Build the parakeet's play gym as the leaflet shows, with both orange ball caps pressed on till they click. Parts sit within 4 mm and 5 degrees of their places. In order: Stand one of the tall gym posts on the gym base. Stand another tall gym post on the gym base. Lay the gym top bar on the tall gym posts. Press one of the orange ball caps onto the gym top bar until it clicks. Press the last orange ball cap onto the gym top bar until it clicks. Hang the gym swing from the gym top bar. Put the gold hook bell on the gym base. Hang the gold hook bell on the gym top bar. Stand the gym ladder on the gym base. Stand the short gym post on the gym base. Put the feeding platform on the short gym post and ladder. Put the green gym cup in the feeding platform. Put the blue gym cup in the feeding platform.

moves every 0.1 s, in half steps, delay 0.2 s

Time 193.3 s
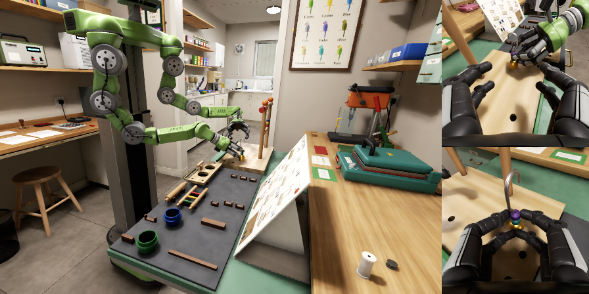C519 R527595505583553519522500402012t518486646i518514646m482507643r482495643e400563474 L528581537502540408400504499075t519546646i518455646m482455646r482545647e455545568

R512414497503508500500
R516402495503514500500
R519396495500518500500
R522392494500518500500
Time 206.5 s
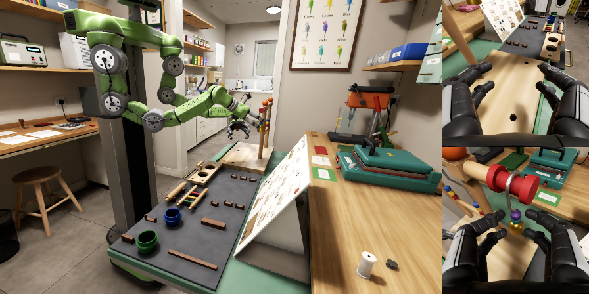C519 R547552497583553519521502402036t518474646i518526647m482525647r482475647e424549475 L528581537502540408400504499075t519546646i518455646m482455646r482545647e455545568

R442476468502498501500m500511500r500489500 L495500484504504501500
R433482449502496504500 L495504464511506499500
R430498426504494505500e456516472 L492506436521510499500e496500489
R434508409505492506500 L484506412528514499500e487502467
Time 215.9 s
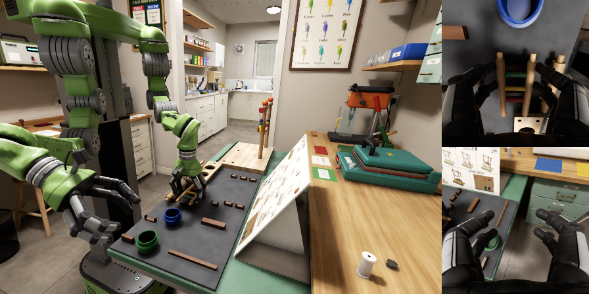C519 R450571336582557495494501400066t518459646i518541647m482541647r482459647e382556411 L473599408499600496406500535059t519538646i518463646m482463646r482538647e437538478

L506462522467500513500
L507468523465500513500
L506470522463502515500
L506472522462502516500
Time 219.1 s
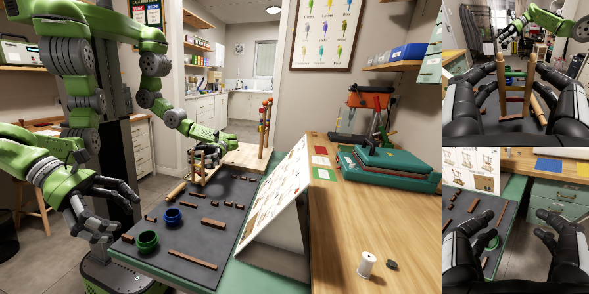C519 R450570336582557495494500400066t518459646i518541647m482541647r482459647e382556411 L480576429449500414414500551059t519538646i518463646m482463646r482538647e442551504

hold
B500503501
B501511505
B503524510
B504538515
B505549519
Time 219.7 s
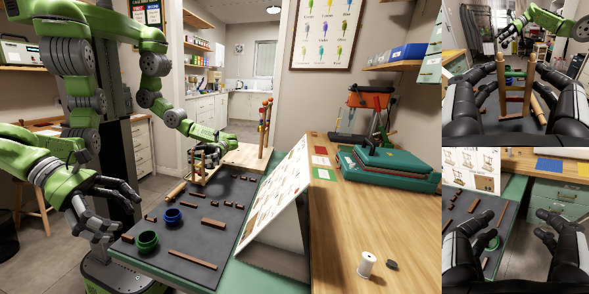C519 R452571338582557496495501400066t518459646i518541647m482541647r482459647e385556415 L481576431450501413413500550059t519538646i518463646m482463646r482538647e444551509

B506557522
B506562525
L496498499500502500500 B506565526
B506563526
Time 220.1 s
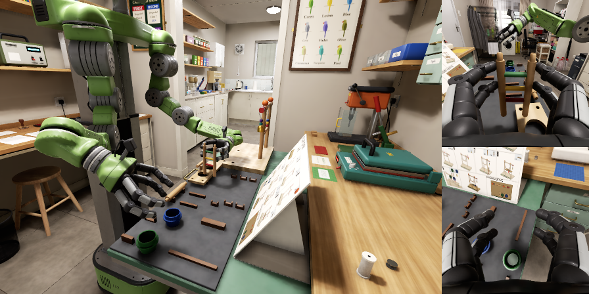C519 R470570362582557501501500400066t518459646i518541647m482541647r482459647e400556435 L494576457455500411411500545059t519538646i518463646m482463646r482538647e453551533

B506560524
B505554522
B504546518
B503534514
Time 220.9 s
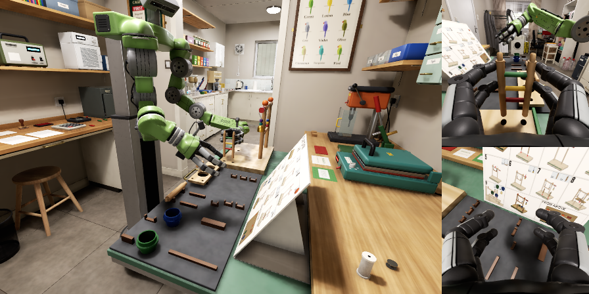C519 R500570407581557509511500401066t518459646i518541647m482541647r482459647e420556469 L513576504464500407407500536059t519538646i518463646m482463646r482538647e463551571

hold
hold
hold
hold
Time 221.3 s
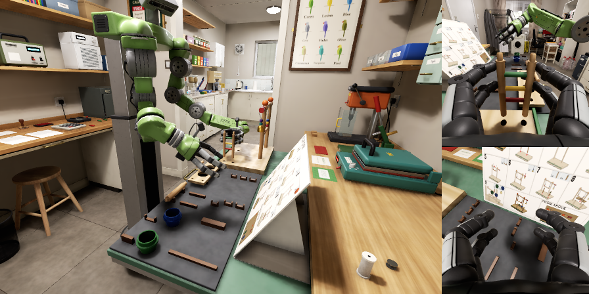C519 R499571405581557510511501401066t518459646i518541647m482541647r482459647e420556468 L513576502464500407407500536059t519538646i518463646m482463646r482538647e463551571

hold
hold
hold
L499504502
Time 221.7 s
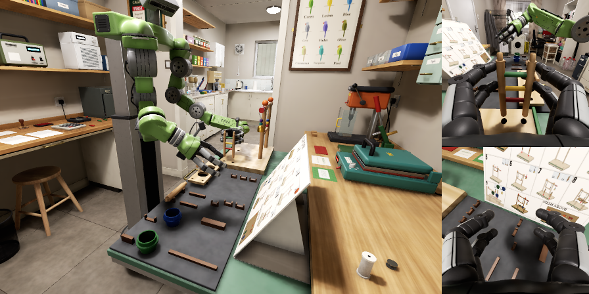C519 R499570406581557509511500401066t518459646i518541647m482541647r482459647e420556468 L513576503464500407407500536059t519538646i518463646m482463646r482538647e463551571

L499510502
L499512502
L499510502
L499510502503498500500
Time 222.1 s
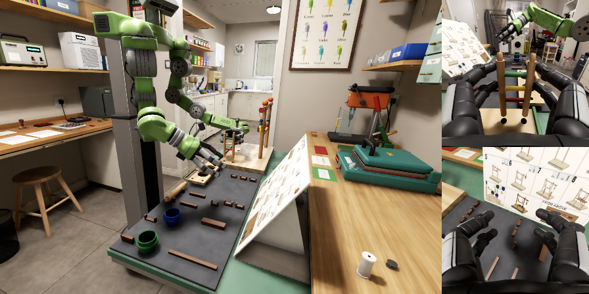C519 R499570406581557509511500401066t518459646i518541647m482541647r482459647e420556468 L513578503464500407407500536059t519538646i518463646m482463646r482538647e464552571

L499510502
L499510502
L499510502
L499510502
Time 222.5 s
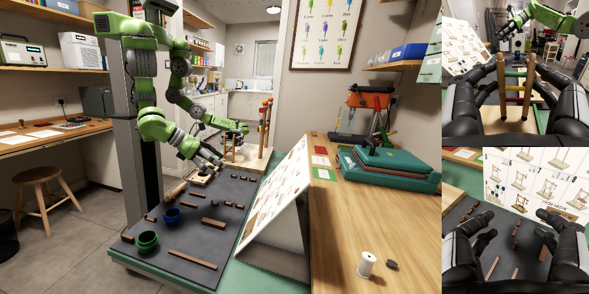C519 R499570406581557509511500401066t518459646i518541647m482541647r482459647e420556468 L513580503465501406406500535059t519538646i518463646m482463646r482538647e464552571

L500510500
L499512502
L499512502
L499510502
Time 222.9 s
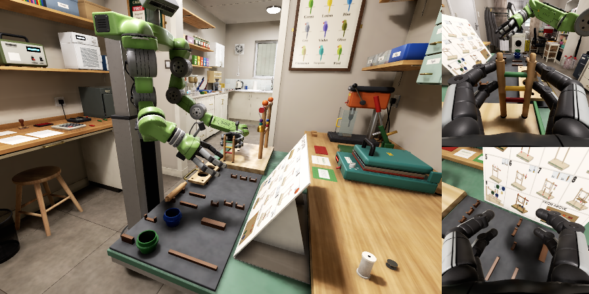C519 R499571406581557509511500401066t518459646i518541647m482541647r482459647e420556468 L513583503465501406406500535059t519538646i518463646m482463646r482538647e465553570

L499510502
L499510502
L499510502
L497510500
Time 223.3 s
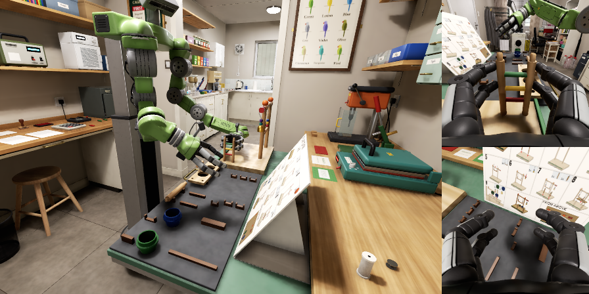C519 R499570406581557509511500401066t518459646i518541647m482541647r482459647e420556468 L513585503465501406406500535059t519538646i518463646m482463646r482538647e465553570

L497512500
L499512502
L499508502
L499506502
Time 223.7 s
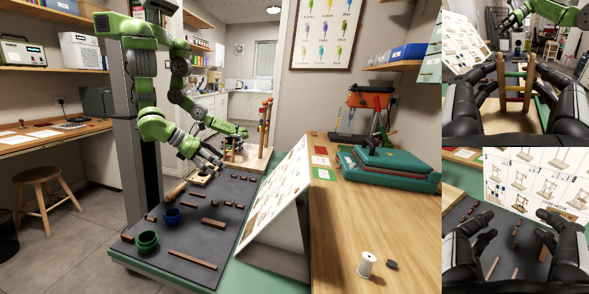C519 R499570406581557509511500401066t518459646i518541647m482541647r482459647e420556468 L513588503465501406406500535059t519538646i518463646m482463646r482538647e466554570

L499506502
L499504502
hold
L499498502
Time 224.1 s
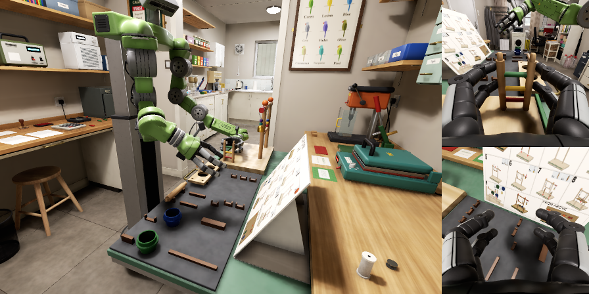C519 R499570406581557509511500401066t518459646i518541647m482541647r482459647e420556468 L513589503465501406406500535059t519538646i518463646m482463646r482538647e467554570

hold
hold
hold
hold
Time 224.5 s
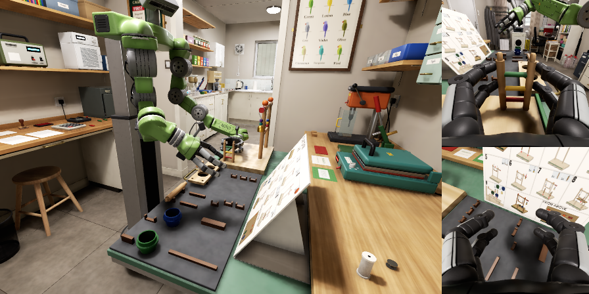C519 R499570406581557509511500401066t518459646i518541647m482541647r482459647e420556468 L513589503465501406406500535059t519538646i518463646m482463646r482538647e467554570

hold
Lt500492499i500512498m500512498r500488498
L499498502t500498500i500504500m500504500r500496500
L497496500t500501500i500499500m500499500r500501500
Lt500501500i500499500m500499500r500501500
L499496502t500502500i500498500m500498500r500502500
L499496502t500502500i500498500m500498500r500502500
L499496502t500506500i500493500m500493500r500506500
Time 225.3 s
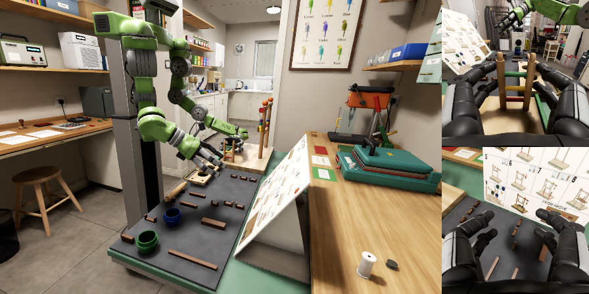C519 R499570406581557509511500401066t518459646i518541647m482541647r482459647e420556468 L513588503465501406406500535062t519540647i518461647m482461647r482540647e466554570

Lt500506500i500492500m500492500r500507500
L499496502m500494500r500505500
hold
hold
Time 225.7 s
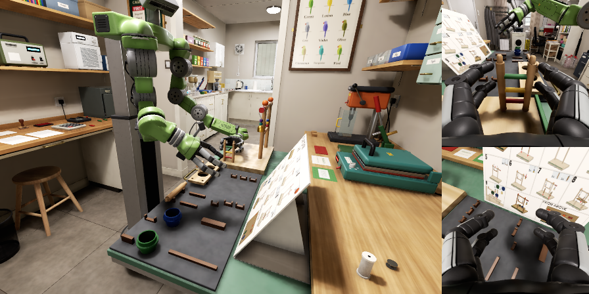C519 R499570406581557509511500401066t518459646i518541647m482541647r482459647e420556468 L513588503465501406406500535075t519546647i518455647m482455647r482546647e466554570

hold
L501502508t499494500i500506500m500506500r500495500
L505502516t499488500i500511500m500511500r500489500
L511498529503500500500t500488500i500512500m500512500r500489500
L515488537507500498500t500488500i500512500m500512500r500488500
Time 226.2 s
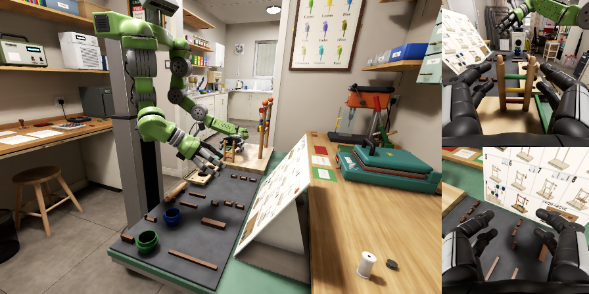C519 R499570406581557509511500401066t518459646i518541647m482541647r482459647e420556468 L514588504465501406406500535072t519543647i518456647m482456647r482544647e467554571

L517468533515500494500t500488500i500512500m500512500r500488500
L516450522523498490500t500490500i500512500m500512500r500488500
L511436506530498488500t500496499i500506499m500506499r500494499
L506432495534498486500t500498500i500501500m500502500
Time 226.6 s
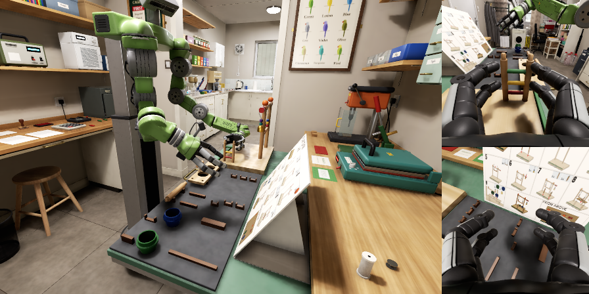C519 R499570406581557509511500401066t518459646i518541647m482541647r482459647e420556468 L517584510466509407406500535041t518527647i518470647m482471647r482530647e466551572

L503436487535498484500t500499500i500502500m500502500r500498500
L499444482535498484500t500494499i500508498m500508498r500491498
L495452476535498484500t500499500i500502500m500502500r500499500
L494460475536498482500t500497499i500503499m500504499r500497499
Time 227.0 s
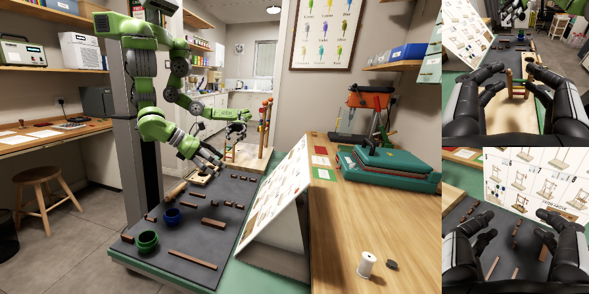C519 R499570406581557509511500401066t518459646i518541647m482541647r482459647e420556468 L519572509470535411405502533033t518524647i518475646m482476647r482525646e460545571

L491468473536498482500t500502501i500498501m500497501r500502501
L486476469535498481500e491492485
L484484465535498481500
L482490464535496481500
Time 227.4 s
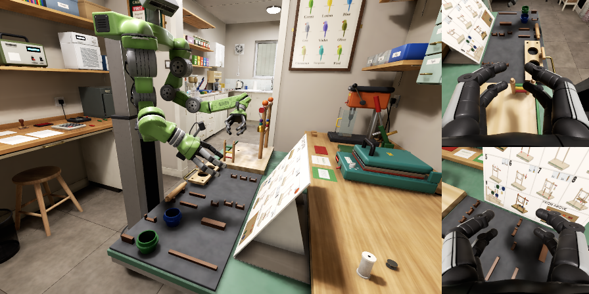C519 R499570406581557509511500401066t518459646i518541647m482541647r482459647e420556468 L518565503477560423405505532028t518522646i518478646m482479646r482522646e458541569

L482498461535496481500
L480508460533496480500
L479516459533496480500
L479522459533494480500
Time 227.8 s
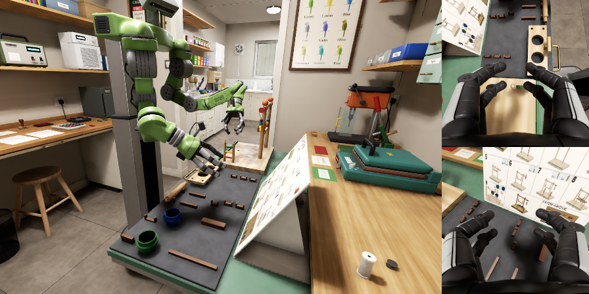C519 R499570406581557509511500401066t518459646i518541647m482541647r482459647e420556468 L515565496489580441406510531029t518523647i518477646m482477646r482523646e456540565

L480530457533494480500
L482540458531494479500
L483552459533492477500
L488560463531490476500
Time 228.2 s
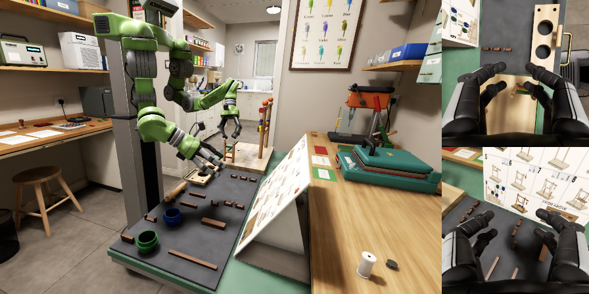C519 R499571406581557509511500401066t518459646i518541647m482541647r482459647e420556468 L511572486505593464406517531030t518523647i518477646m482477646r482523646e455541558

L494568468529490479500
L499572474526490479500
L501560483519492485500
L502542491513494490500
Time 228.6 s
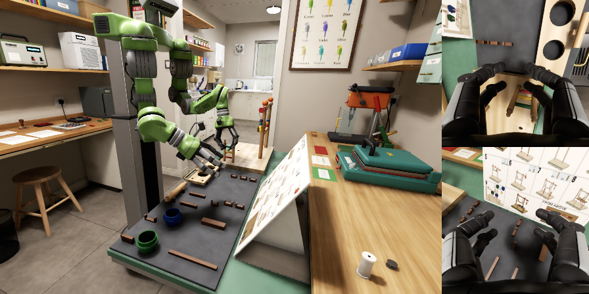C519 R499571406581557509511500401066t518459646i518541647m482541647r482459647e420556468 L510584480519597484407524529030t518523647i518477646m482477646r482523646e455544551

L501522498
L500506503
L499500504498500499500
hold
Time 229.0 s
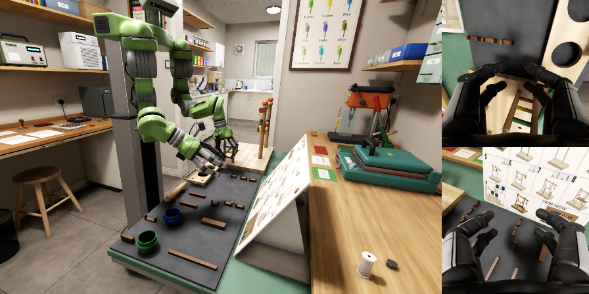C519 R499571406581557509511500401066t518459646i518541647m482541647r482459647e420556468 L511592478526596492408527528030t518523647i518477646m482477646r482523646e455545548

hold
L499498502
hold
hold
L500498503
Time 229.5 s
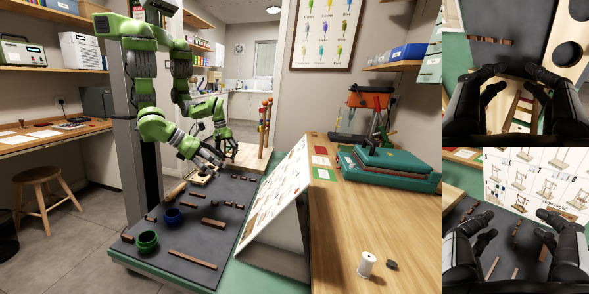C519 R499571406581557509511500401066t518459646i518541647m482541647r482459647e420556468 L511592478527596492408528528030t518523647i518477646m482477646r482523646e455545548

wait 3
B498498500
B494491498
B487480497
B480469495
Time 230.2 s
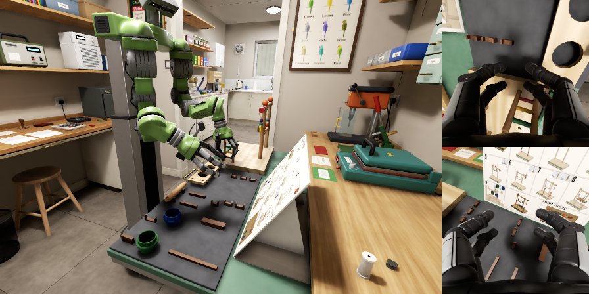C519 R498571405581558509511500401066t518459646i518541647m482541647r482459647e418556467 L510592478526596492408528528030t518523647i518477646m482477646r482523646e454545547

B474460494
B470453492
B466447491
B464444491
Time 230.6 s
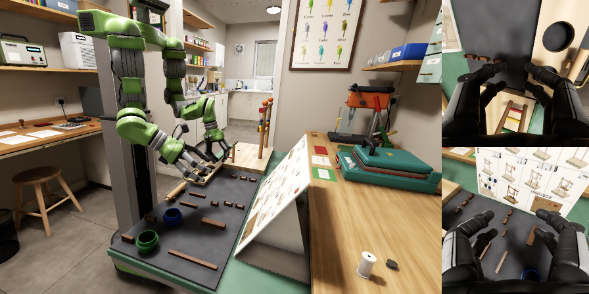C519 R482570391582557508509500400066t518459646i518541647m482541647r482459647e404556455 L495592463526596491409528530030t518523647i518477646m482477646r482523646e440545534

B463444491
B463445491
B465448491
L499498504 B469453492
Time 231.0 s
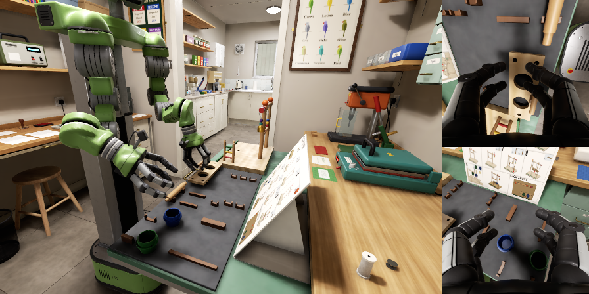C519 R458571370582557506507501400066t518459646i518541647m482541647r482459647e382556436 L473592442526596491409528532030t518523647i518477646m482477646r482523646e420545514

B475460493
B480469495
B487479496
B493490498
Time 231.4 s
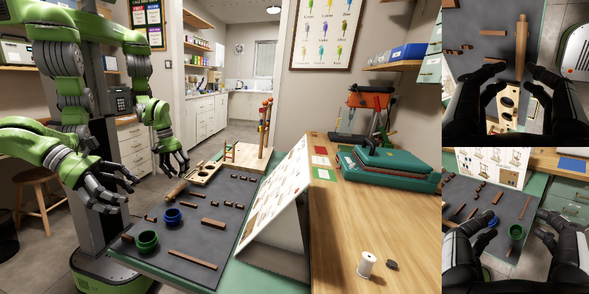C519 R439570354582557504505501400066t518459646i518541647m482541647r482459647e365556423 L456591426526596490410528534030t518523647i518477646m482477646r482523646e405545500

hold
hold
hold
hold
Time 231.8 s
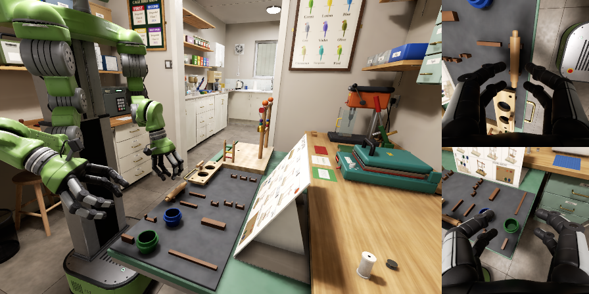C519 R437570353582557504504500400066t518459646i518541647m482541647r482459647e362556421 L454592425526596490410528534030t518523647i518477646m482477646r482523646e403546498

hold
hold
hold
hold
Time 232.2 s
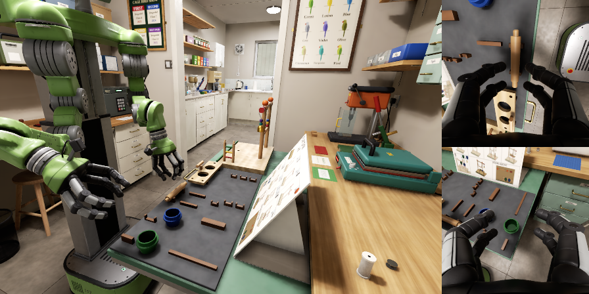C519 R437571352582557504504501400066t518459646i518541647m482541647r482459647e362556420 L454592424526596490410528534030t518523647i518477646m482477646r482523646e403545498

Re499486502 L502506501e500490500
L504516498e501492498
Re499492502 L506530495e504504495
L508544496
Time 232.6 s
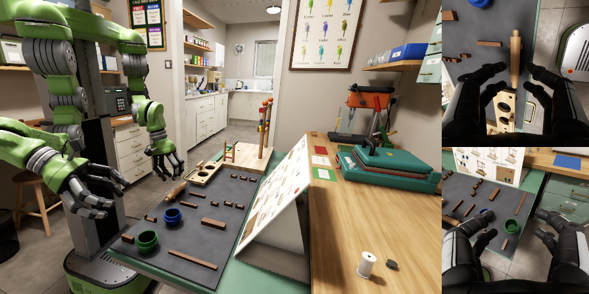C519 R437570353582557504505500400066t518459646i518541647m482541647r482459647e362555421 L454593424526596490410528534030t518523647i518477646m482477646r482523646e403544498

L512542494
L511542496
L510534497
L506528499
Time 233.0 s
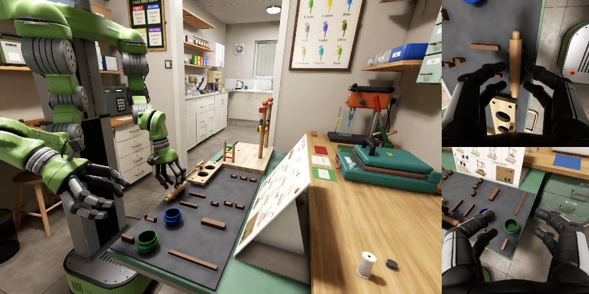C519 R437571353582557504504500400066t518459646i518541647m482541647r482459647e362555421 L457602422526596491410527534030t518523647i518477646m482477646r482523646e404547496

L504520501
L502514501
L502506501
R499498502
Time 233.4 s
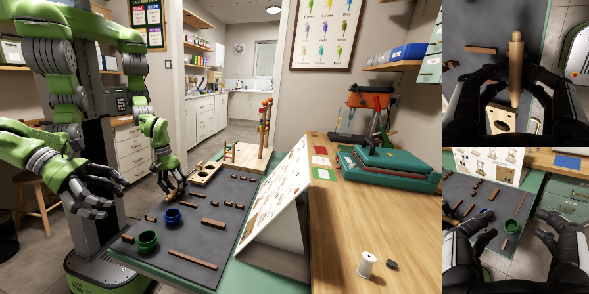C519 R437571353582557504504500400066t518459646i518541647m482541647r482459647e362555421 L458607422526596490410528534030t518523647i518477646m482477646r482523646e405548496

hold
hold
Lt500494500i500505500m500505500r500495500
Lt500489500i500511500m500511500r500489500
Lt500496499i500504499m500504499r500496499
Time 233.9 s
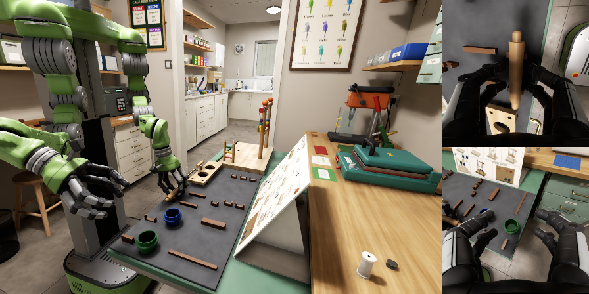C519 R437571353582557504504500400066t518459646i518541647m482541647r482459647e362555421 L458607422526596490410528534028t518522647i518478646m482478646r482522647e405548496

Lt500492497i500511496m500511496r500489496
Lt500488494i500518492m500517492r500482492
Lt500485493i500521491m500520491r500479491
Lt500486494i500520492m500519492r500480492
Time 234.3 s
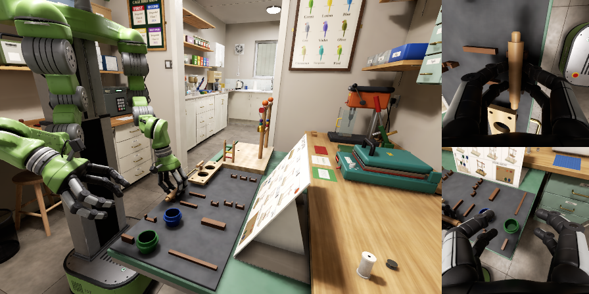C519 R437571353582557504504500400066t518459646i518541647m482541647r482459647e362555421 L458607422526596490410528534016t518516646i518483646m482484645r482516646e405548496

Lr500481492
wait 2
L498494503
L495484504
L492468507
L493454512497498500500
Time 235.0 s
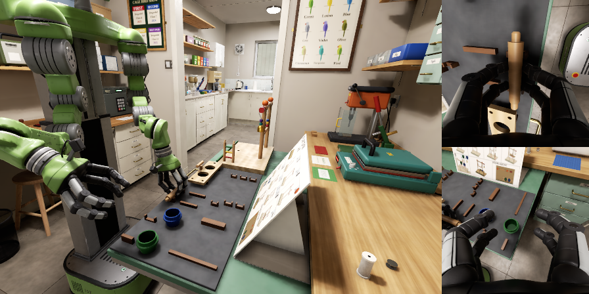C519 R437571353582557504504500400066t518459646i518541647m482541647r482459647e362555421 L458607422526596490410528534016t518515646i518483646m482484645r482516646e404548496

L506438522494496501500
L522430534490494500500
L543426548483490499500
L559430558478486499500
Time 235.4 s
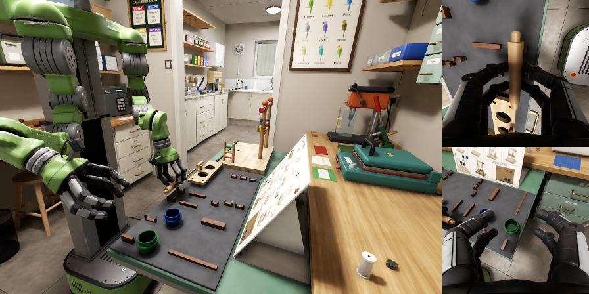C519 R437571353582557504504500400066t518459646i518541647m482541647r482459647e362555421 L459594426526596486410529531016t518515646i518483646m482484645r482516646e403546500

L565432563478486499500
L566434566477486497500
L567436567477486497500
L568440570475484496500
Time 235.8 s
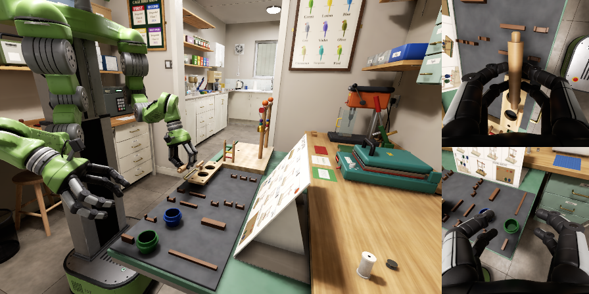C519 R437571353582557504504500400066t518459646i518541647m482541647r482459647e362555421 L470582436528593475408533519016t518515646i518483646m482484645r482516646e404544508

L568444572475484496500
L567448574475484493500
Re500498500 L568450575473484492500e507508523
L568456580473482492500
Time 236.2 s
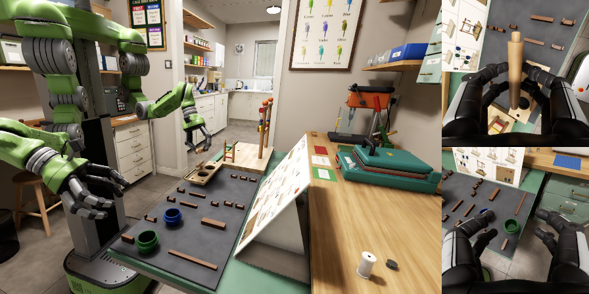C519 R437571353582557504504500400066t518459646i518541647m482541647r482459647e362555421 L485569450534586462407537502016t518515646i518483646m482484645r482516646e404544515

L568460582473482492500
L567466584472482491500
L564472587471482488500
L562478590471482488500
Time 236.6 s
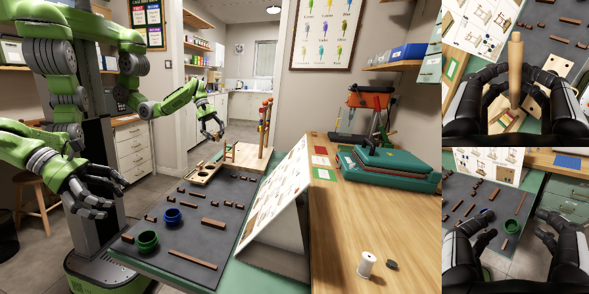C519 R437571353582557504504500400066t518459646i518541647m482541647r482459647e362554421 L500560466543576451410540484016t518515646i518483646m482484645r482516646e406545519

L561486592469482488500
L557494594467482487500
L553502596467480487500
L550510596467480487500
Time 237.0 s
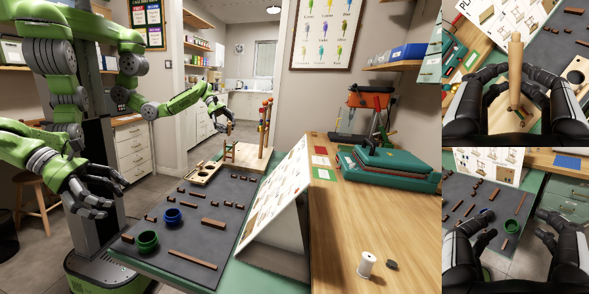C519 R437570353582557504504500400066t518459646i518541647m482541647r482459647e362554421 L513556484555560442416541464016t518515646i518484646m482484645r482516646e408548524

L543520596467482487500
L537526596467482487500
L530536596467482490500
L525542595467482490500
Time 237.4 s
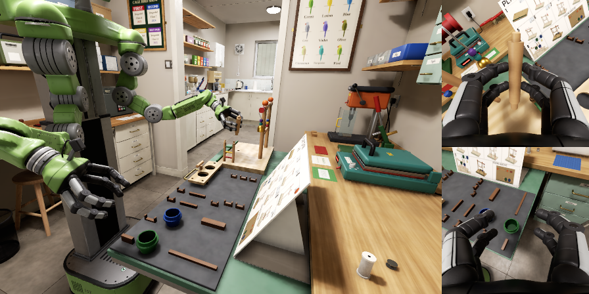C519 R437570353582557504504500400066t518459646i518541647m482541647r482459647e362554421 L524558503567540437425536444016t518515646i518484646m482484645r482516646e409552529

L518552595466482492500
L512556593466482492500
L505562592466482494500
L499566590466482494500
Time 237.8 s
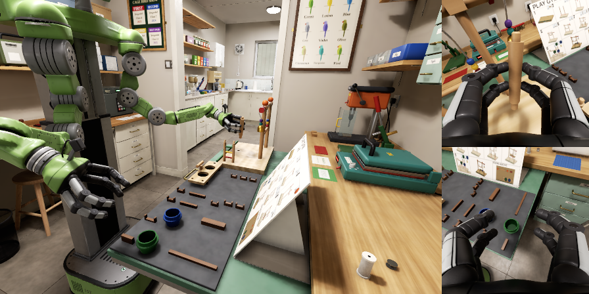C519 R437570353582557504504500400066t518459646i518541647m482541647r482459647e362554421 L529567523576521438435525428016t518515646i518484646m482484645r482516646e410556534

L492568582467484497500
L490562573470484500500
L490546555479488501500
L492532537487492500500
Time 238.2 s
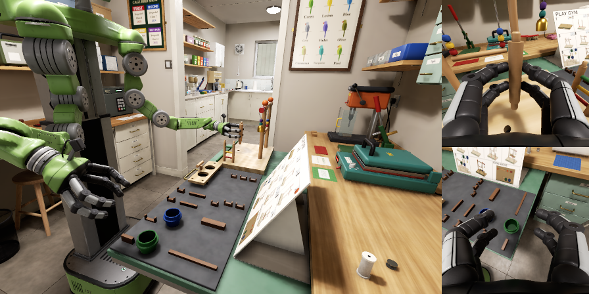C519 R437570353582557504504500400066t518459646i518541647m482541647r482459647e362554421 L530581541583504445444507417016t518515646i518484646m482484645r482516646e413560539

L495514516
hold
L498498499
hold
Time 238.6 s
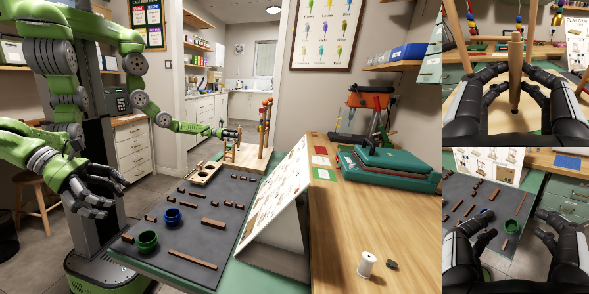C519 R437570353582557504504500400066t518459646i518541647m482541647r482459647e362554421 L529586548586500448448500414016t518515646i518484646m482484645r482516646e414560541

hold
hold
L498498499
L497498498
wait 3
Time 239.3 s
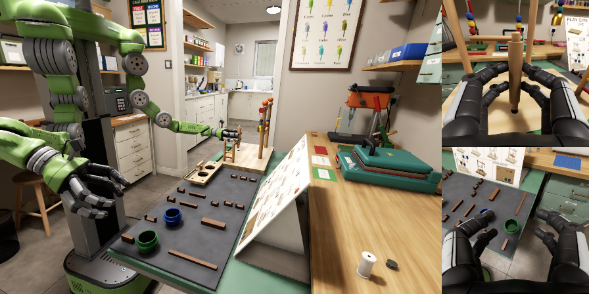C519 R437570353582557504504500400066t518459646i518541647m482541647r482459647e362554421 L528587548586500449449500414016t518515646i518484646m482484645r482516646e414560541

L500500500
L501504498
L502508497498500499500
L501510498
L498510499
